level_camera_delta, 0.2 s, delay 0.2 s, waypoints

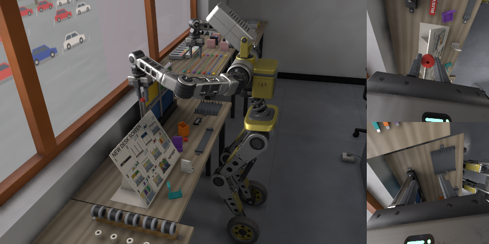R 50 706 2104, 0 100 0, 94 0 -33, 52. L -228 704 1479, 5 100 -6, 91 -7 -42, 29. Base. Camera 1055, -2 50 87, 100 4 0

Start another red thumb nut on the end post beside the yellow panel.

R500500500501500501500 L483474593501434506491 B500500500
